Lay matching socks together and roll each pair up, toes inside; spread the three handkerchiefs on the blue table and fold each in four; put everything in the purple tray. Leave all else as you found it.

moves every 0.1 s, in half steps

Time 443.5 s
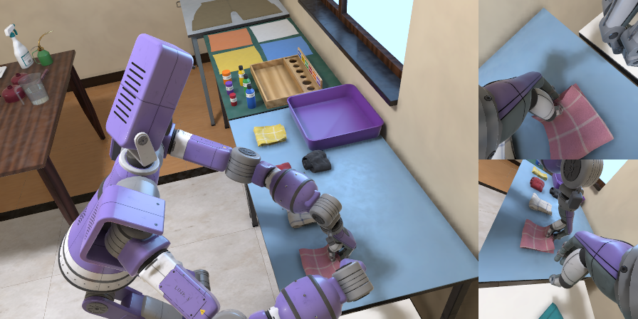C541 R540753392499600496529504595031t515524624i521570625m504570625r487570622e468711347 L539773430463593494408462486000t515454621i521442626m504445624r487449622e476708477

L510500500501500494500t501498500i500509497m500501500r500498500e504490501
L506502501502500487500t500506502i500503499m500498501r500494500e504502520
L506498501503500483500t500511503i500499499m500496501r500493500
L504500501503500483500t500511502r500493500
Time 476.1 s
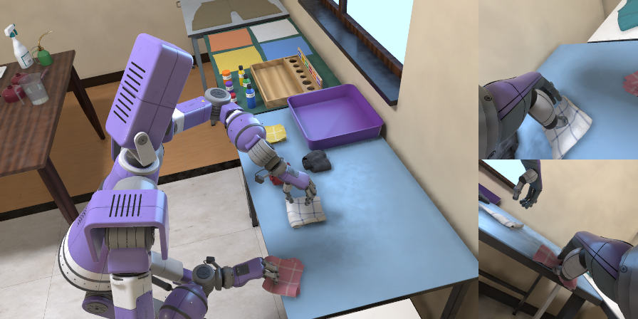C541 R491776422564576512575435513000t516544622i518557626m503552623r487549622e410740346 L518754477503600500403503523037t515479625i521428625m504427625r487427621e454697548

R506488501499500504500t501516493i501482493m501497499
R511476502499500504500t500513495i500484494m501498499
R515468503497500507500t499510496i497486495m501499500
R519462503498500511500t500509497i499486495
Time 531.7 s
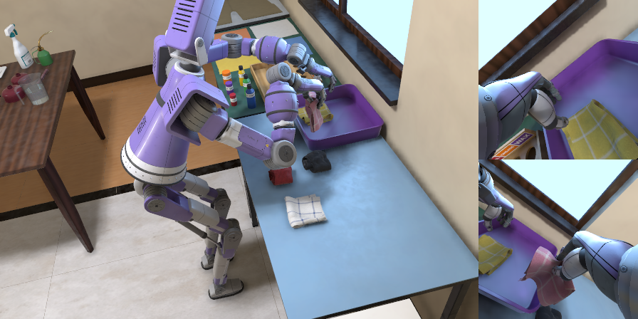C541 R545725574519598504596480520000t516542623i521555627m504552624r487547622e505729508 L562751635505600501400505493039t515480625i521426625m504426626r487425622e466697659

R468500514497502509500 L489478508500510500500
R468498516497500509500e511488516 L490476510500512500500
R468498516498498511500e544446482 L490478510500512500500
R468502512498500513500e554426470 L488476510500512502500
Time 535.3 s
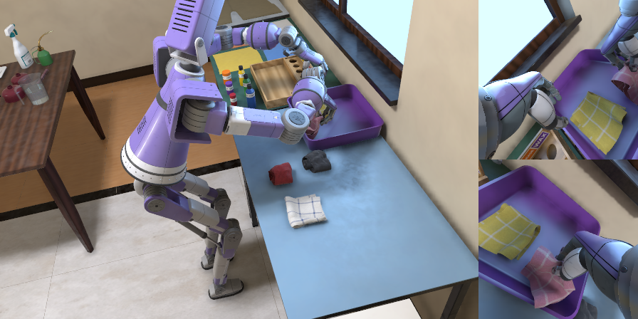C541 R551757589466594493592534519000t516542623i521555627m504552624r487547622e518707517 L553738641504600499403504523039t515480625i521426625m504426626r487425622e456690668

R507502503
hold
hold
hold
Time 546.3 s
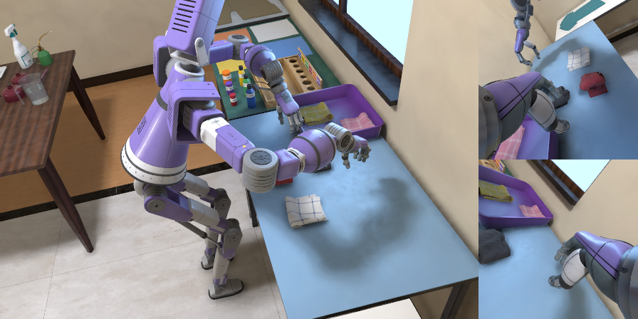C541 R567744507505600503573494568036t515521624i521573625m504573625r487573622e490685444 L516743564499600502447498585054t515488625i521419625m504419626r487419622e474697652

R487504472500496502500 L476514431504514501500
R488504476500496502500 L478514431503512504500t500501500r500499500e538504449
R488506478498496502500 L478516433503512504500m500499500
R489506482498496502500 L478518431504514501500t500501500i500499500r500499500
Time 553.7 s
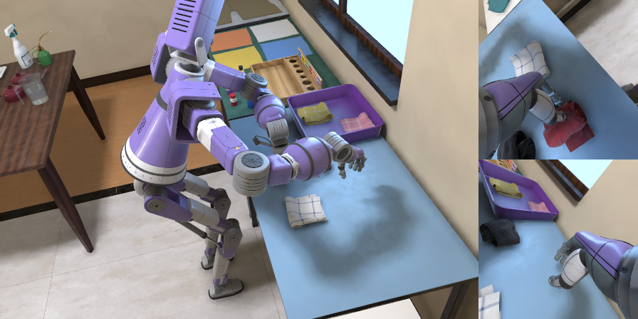C541 R562746499502600502569497573036t515521624i521573625m504573625r487573622e485683440 L505774526494591541478459589004t515469625i521450626m503450626r488453621e486716600

hold
Li496519491m503511495
Lt504463484i496520490m503512494
hold
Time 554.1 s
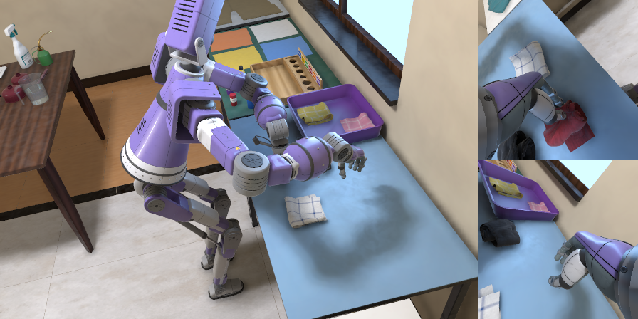C541 R562746499502600502569497573036t515521624i521573625m504573625r487573622e485683440 L505774526494591540478459589004t516468625i522450626m505449626r488453621e486716600

hold
hold
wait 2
L498498502498500500500t503465485i497520491m498512494
L499492504496500499500t503466486i497519491
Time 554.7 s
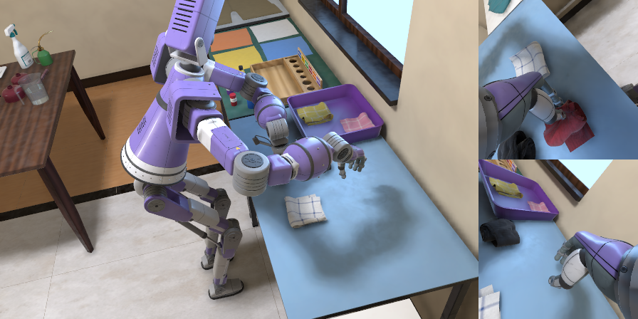C541 R562746499502600502569497573036t515521624i521573625m504573625r487573622e485683440 L505773526494591540478460589003t515468625i522450626m504450626r488453621e486716600

L499484506489500498500t503468487i497518491
L497474507486500499500t503468488i497517492m503511495
L497470509484500499500m503510495
L498466511483500497500t503469488
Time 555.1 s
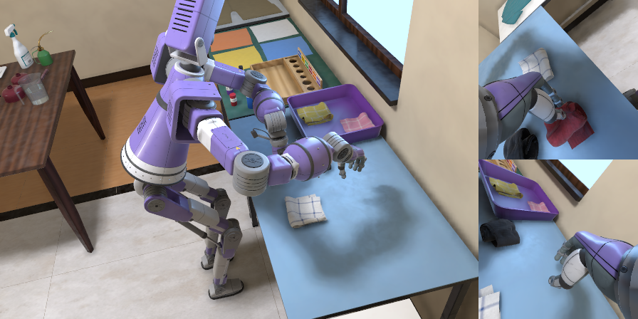C541 R562746499502600502569497573036t515521624i521573625m504573625r487573622e485683440 L505769527495595532477468592003t515467625i522449626m505449627r488454621e486716606

L500468510485500497500
L502468510485498497500i497518492
L502470510483498497500t503471489
L502468512483496497500i497518492
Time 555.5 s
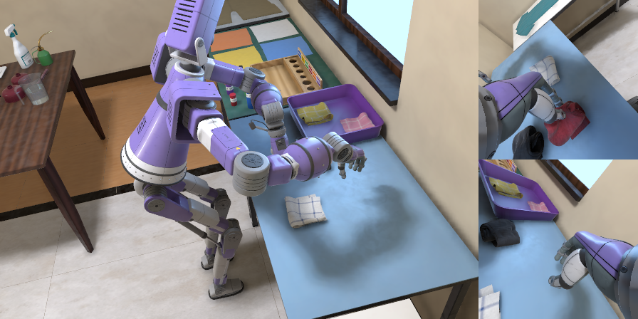C541 R562746499502600502569497573036t515521624i521573625m504573625r487573622e485683440 L505762529498598519476481595003t515467625i521448626m501450627r488454621e485716614

L504468511483496497500
L504468511483496497500
L504470511483496497500
L504470511483496497500
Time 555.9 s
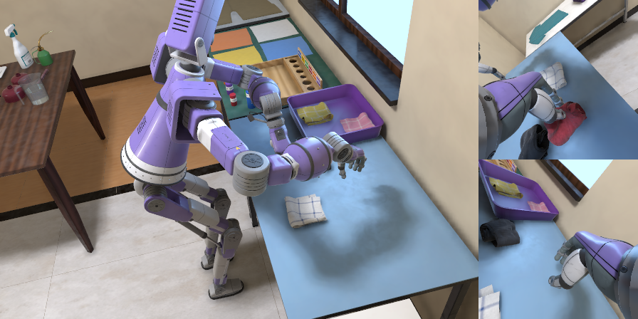C541 R562746499502600502569497573036t515521624i521573625m504573625r487573622e485683440 L506755531500600508472493596003t515467625i523449626m501450627r488454621e483717621

L504470511483496497500
L506468513486496499500
L506470513487494498500
L506470511489494498500
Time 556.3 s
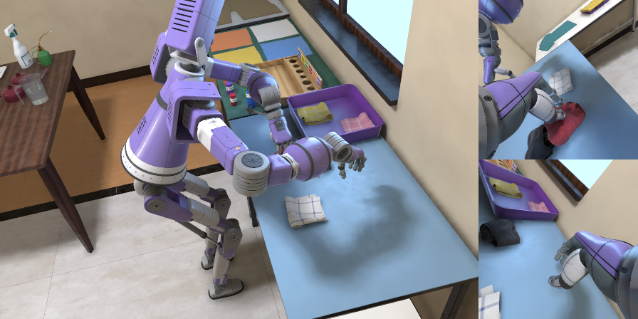C541 R562746499502600502569497573036t515521624i521573625m504573625r487573622e485683440 L507749533502600498469503595003t515467625i523449626m501450627r488454621e480717627

L506472513489494498500
L508470513489492498500
L508472513489492498500
L508472513489492498500
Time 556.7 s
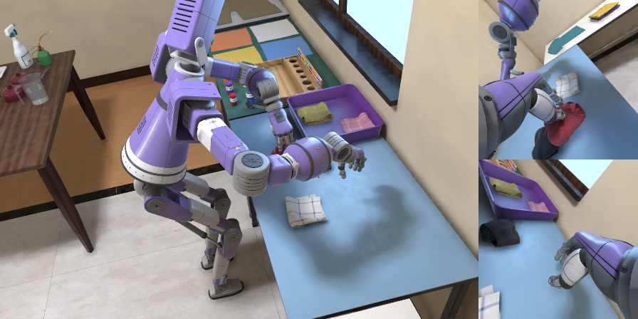C541 R562746499502600502569497573036t515521624i521573625m504573625r487573622e485683440 L509743535504599490464510593003t515467625i523449626m501450627r488454621e479717631

L509472515489494498500
L508474513489494498500e494492521
L506482509493494497500
L505488505496496499500
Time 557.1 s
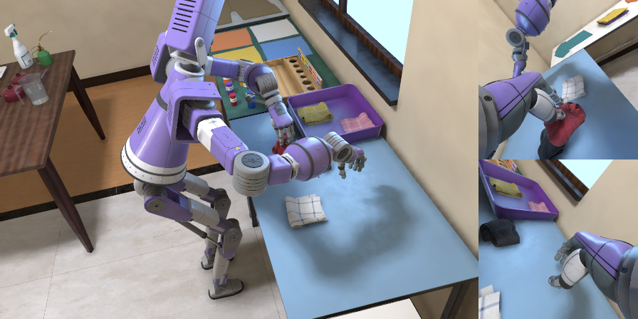C541 R562746499502600502569497573036t515521624i521573625m504573625r487573622e485683440 L510738538507599485461517590002t515467625i523449626m501450627r488454621e477716635

L503494504
hold
L500500500
hold
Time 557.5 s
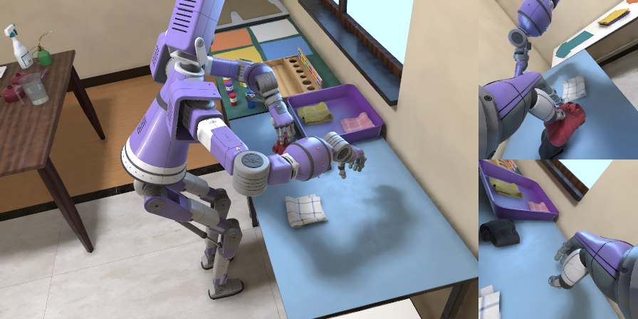C541 R562746499502600502569497573036t515521624i521573625m504573625r487573622e485683440 L510738538506599484460517590002t514467625i523449626m501450627r488454621e477716636

hold
hold
hold
hold
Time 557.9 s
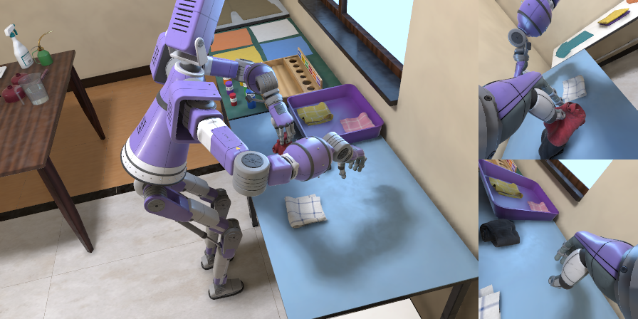C541 R562746499502600502569497573036t515521624i521573625m504573625r487573622e485683440 L510738538506599484460517590002t514467625i523449626m501450627r488454621e477716635

hold
hold
hold
hold
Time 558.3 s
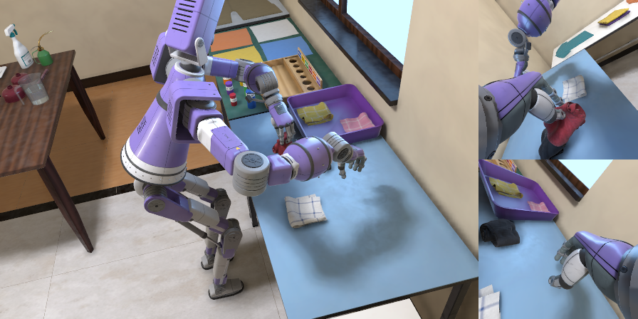C541 R562746499502600502569497573036t515521624i521573625m504573625r487573622e485683440 L510738538506599484460517590002t514467625i523449626m501450627r488454621e477716635

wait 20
L503494504
L504488509
L507480519500502498500
L511472527
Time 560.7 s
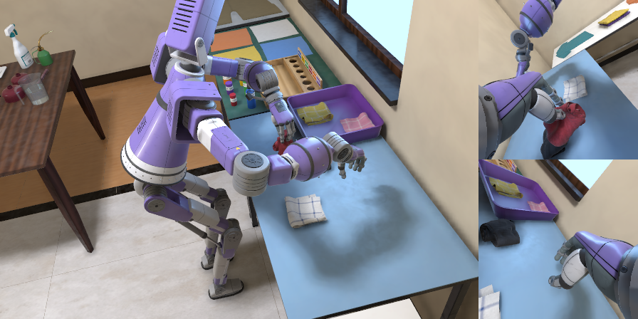C541 R562746499502600502569497573036t515521624i521573625m504573625r487573622e485683440 L511736539506599484460517590002t514467625i523449626m501450627r488454621e477714637

L514466532
L514468534500502500500
L516468534500504500500
L518470533
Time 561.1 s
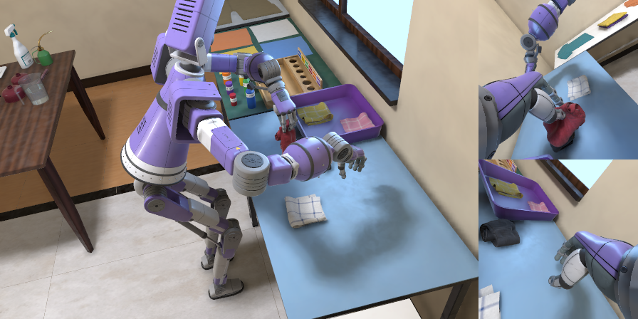C541 R562746499502600502569497573036t515521624i521573625m504573625r487573622e485683440 L514729547507598484463517591002t515467625i523449626m501450627r488454621e476710642

L518474531500502500500
L520478533500502500500
L520482535498504500500
L520488535
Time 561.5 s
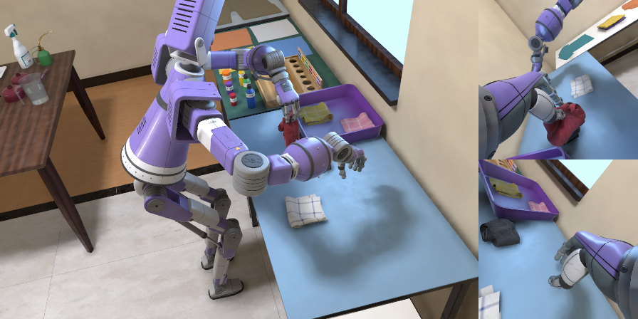C541 R562746499502600502569497573036t515521624i521573625m504573625r487573622e485683440 L518724553507598484464518592002t515467625i523449626m501450627r488454621e475707645

L520492535500502500500
L522494535500504500500
L524496534
L527498536500504500500
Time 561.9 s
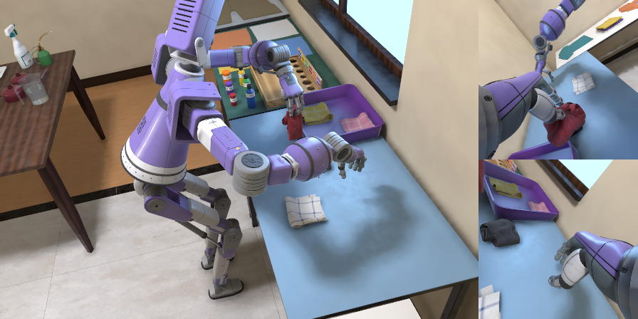C541 R562746499502600502569497573036t515521624i521573625m504573625r487573622e485683440 L522723560506598483466518592002t515467625i523449626m501450627r488454621e473705648

L527498536
L529498537500504500500
L531496537
L531496537500504500500
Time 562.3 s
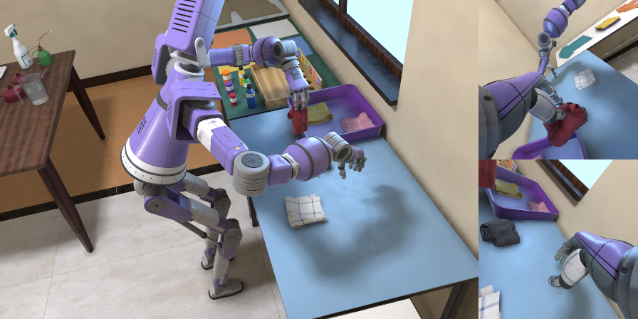C541 R562746499502600502569497573036t515521624i521573625m504573625r487573622e485683440 L528722568506598483469518593002t515467625i523449626m501450627r488454621e473704650

L531498535
L533498535502504500500
L533500535
L533500535500504500500
